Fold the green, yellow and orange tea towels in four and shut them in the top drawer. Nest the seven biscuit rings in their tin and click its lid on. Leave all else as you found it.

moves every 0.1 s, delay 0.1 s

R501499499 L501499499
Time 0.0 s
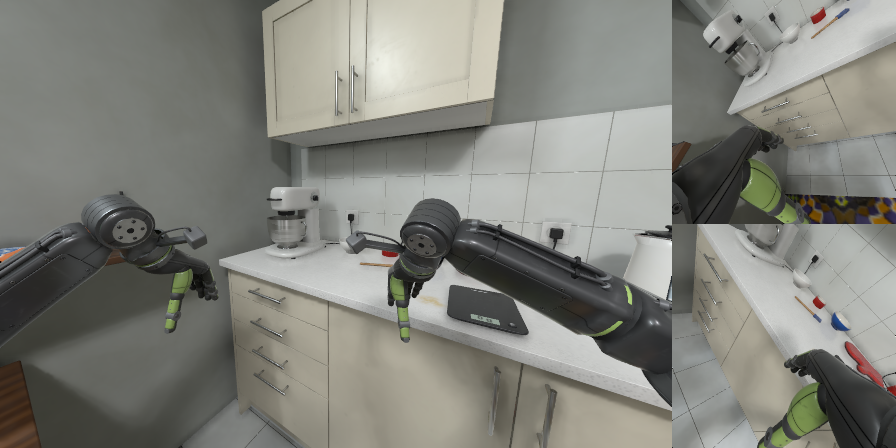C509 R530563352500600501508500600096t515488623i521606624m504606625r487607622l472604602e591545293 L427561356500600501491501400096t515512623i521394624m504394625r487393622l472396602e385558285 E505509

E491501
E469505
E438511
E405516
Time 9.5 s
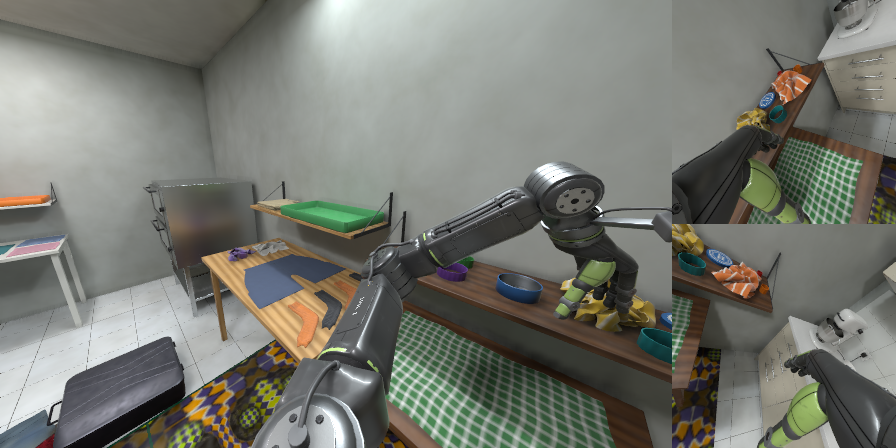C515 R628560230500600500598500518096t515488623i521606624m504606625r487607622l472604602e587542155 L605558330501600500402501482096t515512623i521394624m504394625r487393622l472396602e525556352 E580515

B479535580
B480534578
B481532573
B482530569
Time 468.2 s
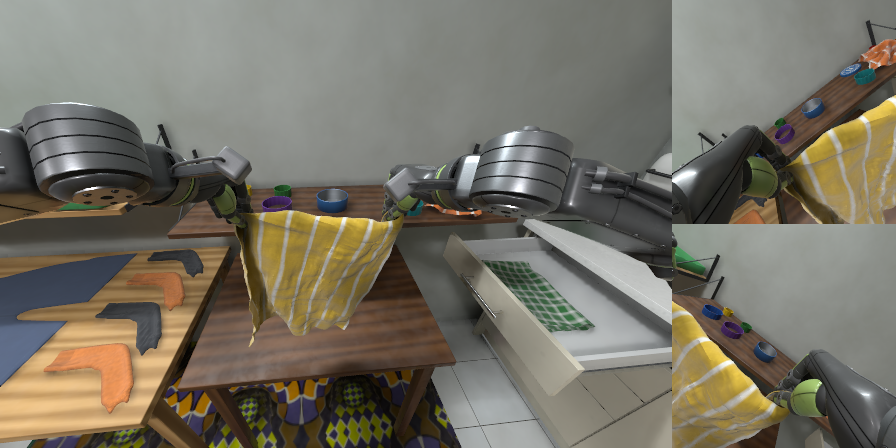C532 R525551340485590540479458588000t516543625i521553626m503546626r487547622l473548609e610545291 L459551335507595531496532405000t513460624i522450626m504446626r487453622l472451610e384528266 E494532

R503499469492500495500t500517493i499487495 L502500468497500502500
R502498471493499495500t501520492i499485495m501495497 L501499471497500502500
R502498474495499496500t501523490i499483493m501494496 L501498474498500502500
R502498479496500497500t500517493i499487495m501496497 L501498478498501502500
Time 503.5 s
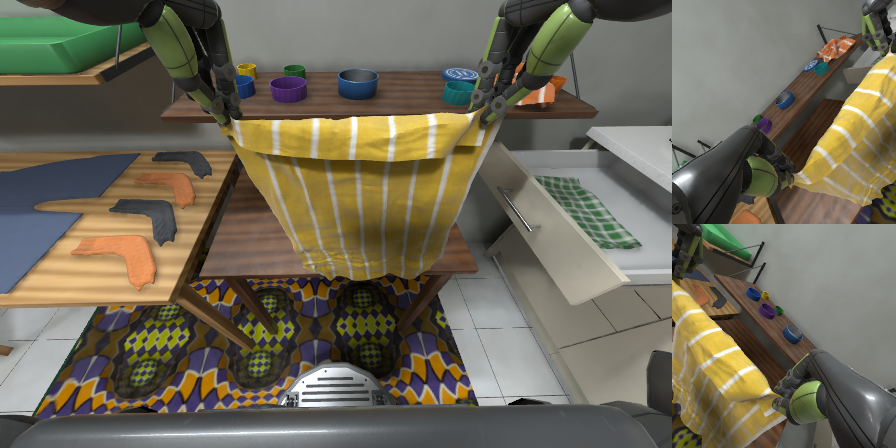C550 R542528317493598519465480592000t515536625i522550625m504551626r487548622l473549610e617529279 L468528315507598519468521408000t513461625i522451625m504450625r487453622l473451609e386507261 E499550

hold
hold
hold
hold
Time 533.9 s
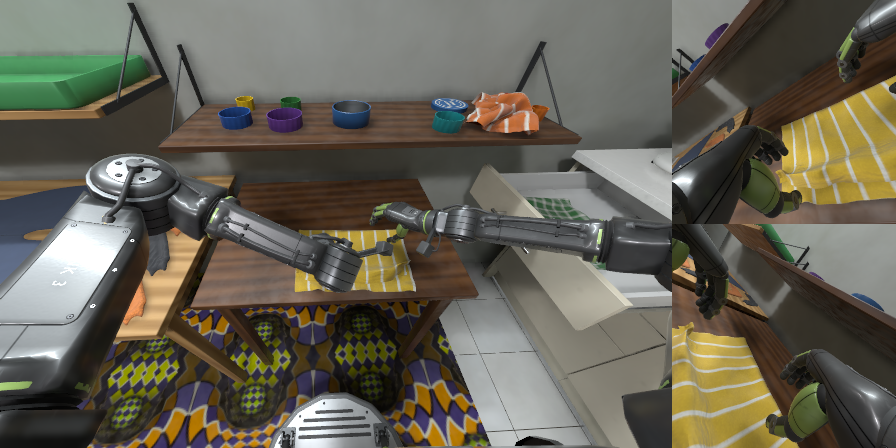C545 R532619362469591529435458563052t515513624i521580625m504580625r487581622l472582609e614555287 L493619333494598516534517408052t515487625i521420626m504420625r487419622l473417610e433548309 E498545

hold
L499500500
R498498499 L498500500
hold
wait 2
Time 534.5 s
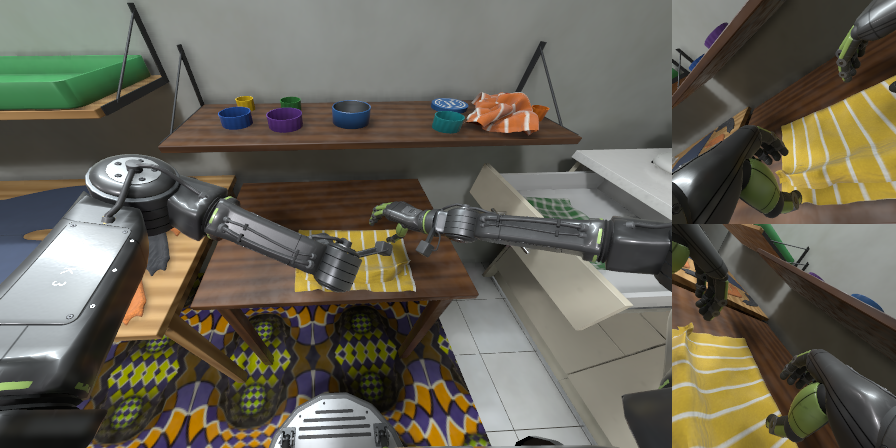C545 R532619362469591529435457563052t515513624i521580625m504580625r487581622l472582609e614555287 L492619333494599516534517408052t515487625i521420626m504420625r487419622l473417610e433548309 E498545

B500498502
B498493508
B496485517
B494477526
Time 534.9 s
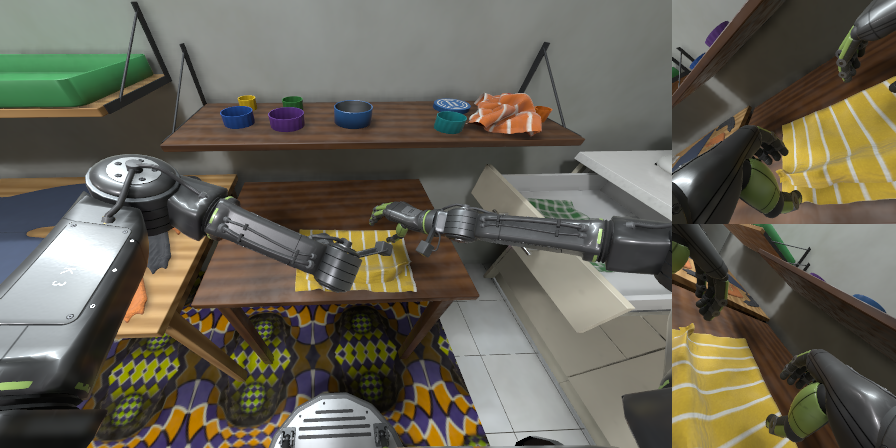C545 R532619362469591529435458563052t515513624i521580625m504580625r487581622l472582609e615555286 L493619333495599516534517407052t515487625i521420626m504420625r487419622l473417610e433548309 E498545

B493470535
B491463543
B490456550
B489451556
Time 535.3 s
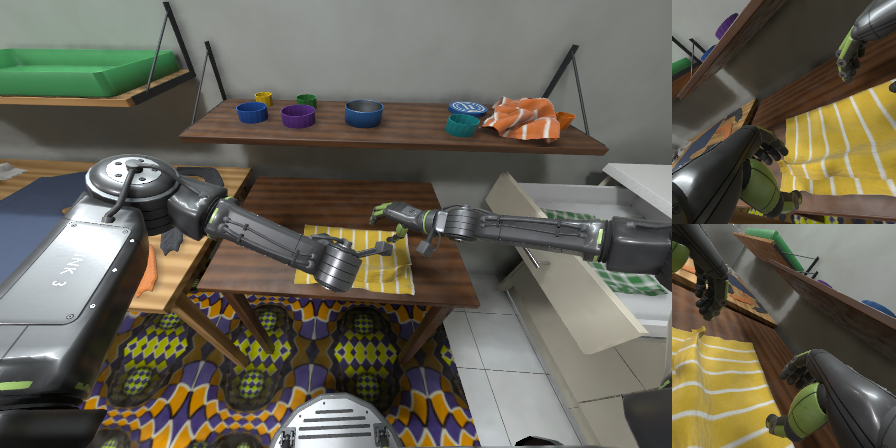C545 R532619362469591529435458563052t515513624i521580625m504580625r487581622l472582609e614555285 L493619333495599516534517407052t515487625i521420626m504420625r487419622l473417610e433548311 E498545

B488446562
B488443566
B487439570
B487438572
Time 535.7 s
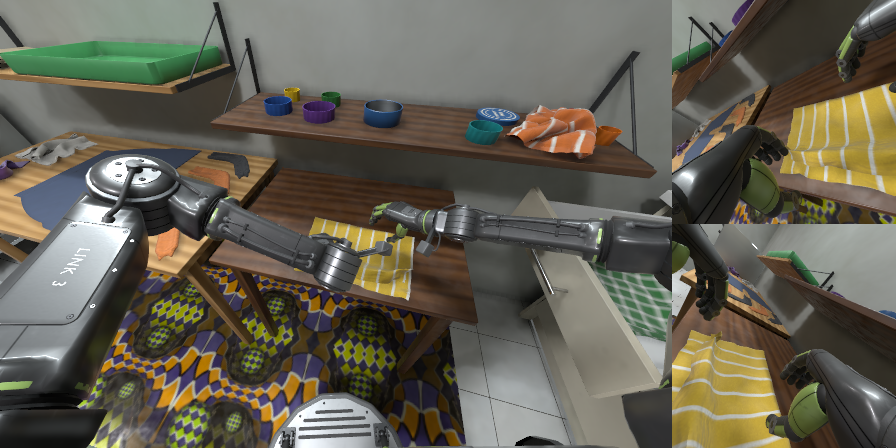C545 R532619362469591529435457563052t515513624i521580625m504580625r487581622l472582609e613555285 L493619334494598516534517408052t515487625i521420626m504420625r487419622l473417610e432548312 E498545

B487436574
R500499499 B487437573
B487437571
B488440569
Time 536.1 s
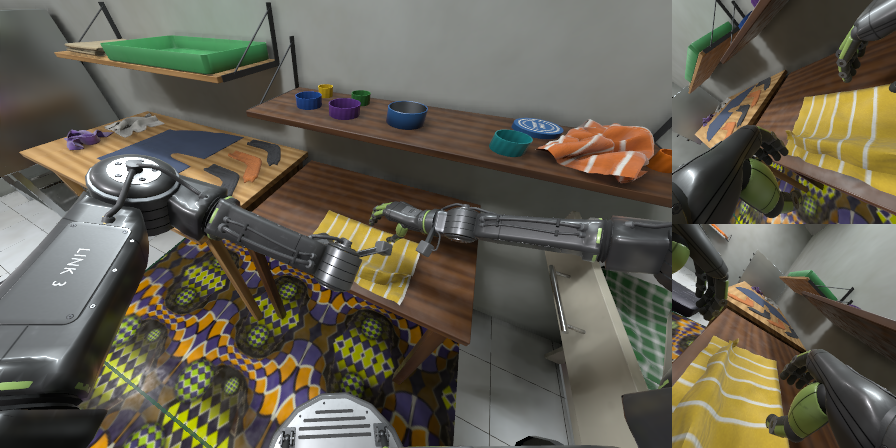C545 R532619362469591529435457563052t515513624i521580625m504580625r487581622l472582609e612555285 L492619334494598516534517408052t515487625i521420626m504420625r487419622l473417610e431548312 E498545

B488442566
B488447562
B489452556
B491458549
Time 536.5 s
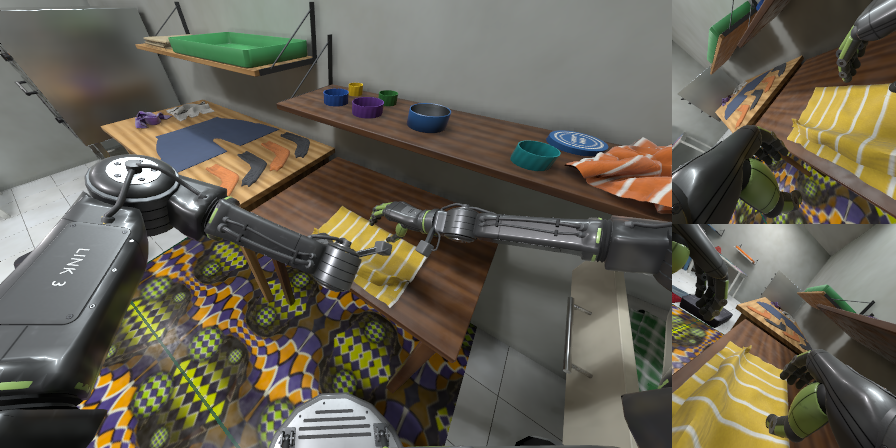C545 R532619362469590529435457563052t515513624i521580625m504580625r487581622l472582609e612555285 L492619334494598516534517407052t515487625i521420626m504420625r487419622l473417610e431548312 E498545

B492464541
B493470534
B494478526
B496486517
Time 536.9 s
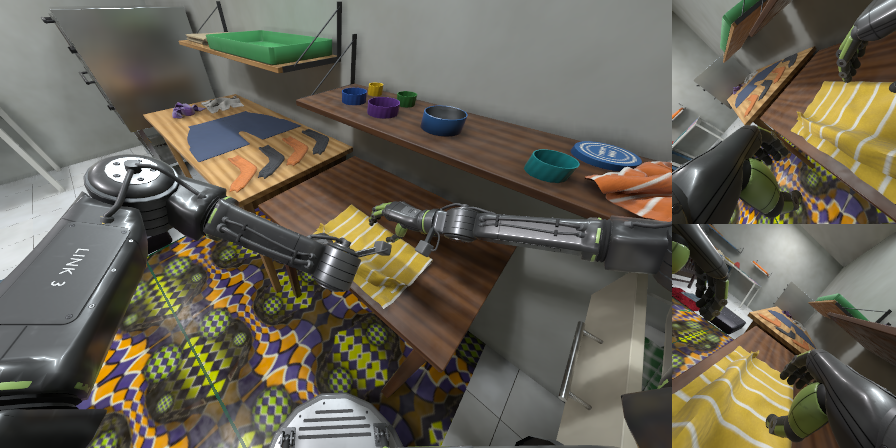C545 R532619362469591529435458563052t515513624i521580625m504580625r487581622l472582609e613555286 L492619334494599516534517408052t515487625i521420626m504420625r487419622l473417610e431548310 E498545

hold
hold
hold
hold
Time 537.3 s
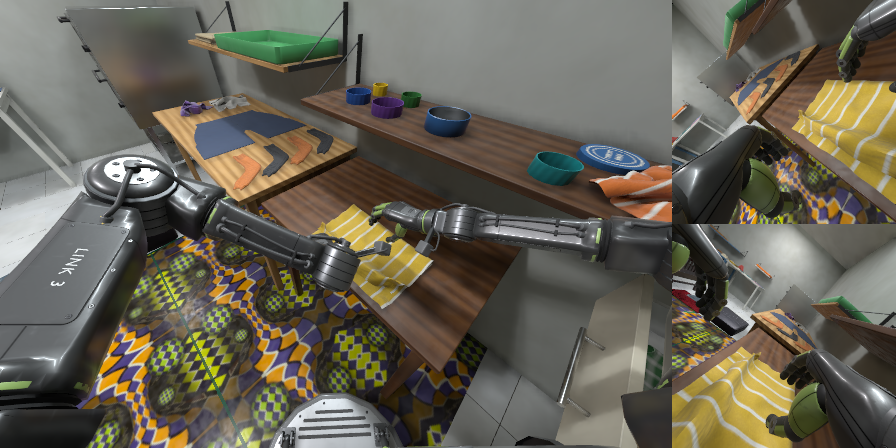C545 R532619362469591529435458563052t515513624i521580625m504580625r487581622l472582609e614555287 L492619334494599516534517408052t515487625i521420626m504420625r487419622l473417610e432548309 E498545

hold
E499500
R499499499 L499499499 E490500
E474500
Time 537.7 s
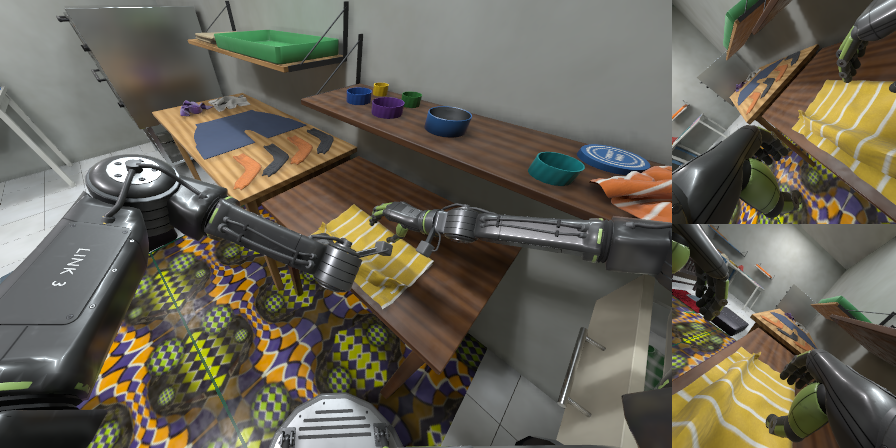C545 R532619362469590529435457563052t515513624i521580625m504580625r487581622l472582609e614555287 L492619333494598516534517408052t515487625i521420626m504420625r487419622l473417610e432548309 E498545

E465500
E470500
hold
hold
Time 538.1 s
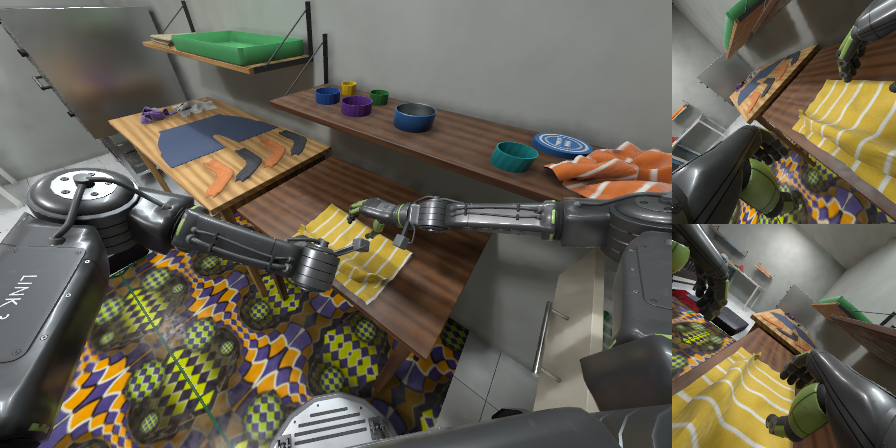C545 R515619365466591525427458554052t515513624i521580625m504580625r487581622l472582609e606556301 L479619332492599515545517413052t515487625i521420626m504420625r487419622l473417610e423548300 E491545

hold
hold
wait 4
Re501504499 Le499500500
Re503508497
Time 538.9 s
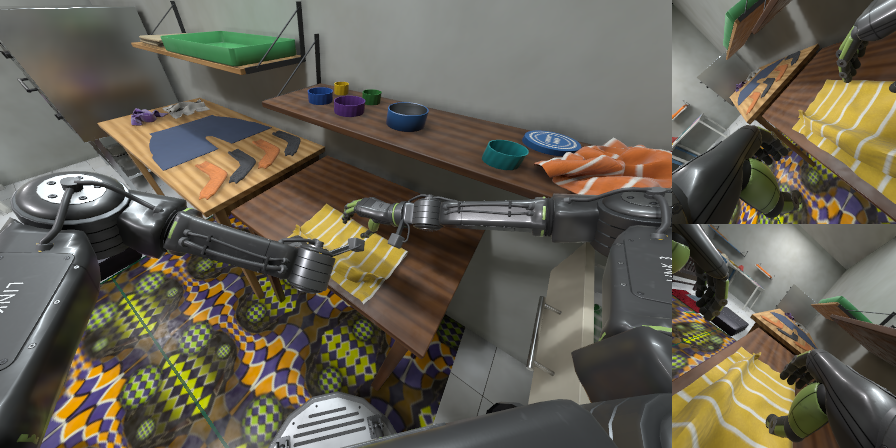C545 R513619365465591525427458553052t515513624i521580625m504580625r487581622l472582609e605556302 L477619331492598515547517413052t515487625i521420626m504420625r487419622l473417610e422548299 E490545

Re504510496
Re501511498
Re503513496
Re503517495
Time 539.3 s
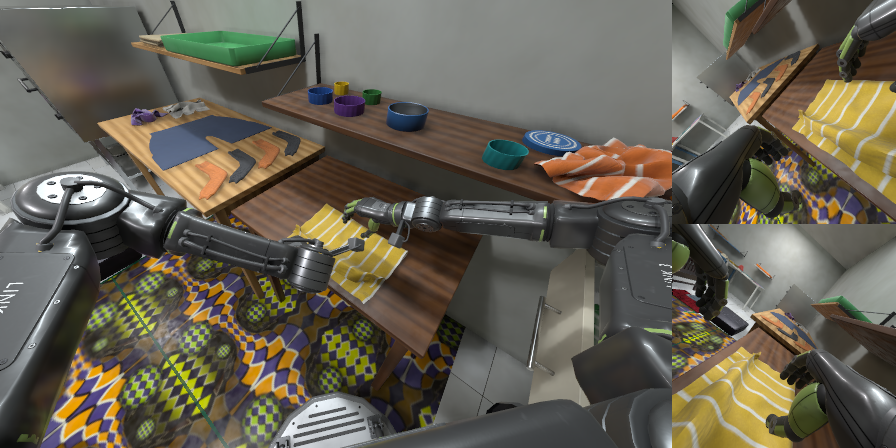C545 R513619365465591525427458553052t515513624i521580625m504580625r487581622l472582609e606560301 L477619331492599515547517413052t515487625i521420626m504420625r487419622l473417610e422548299 E490545

Re503520494
R499498498e502519494
Re501512496
hold
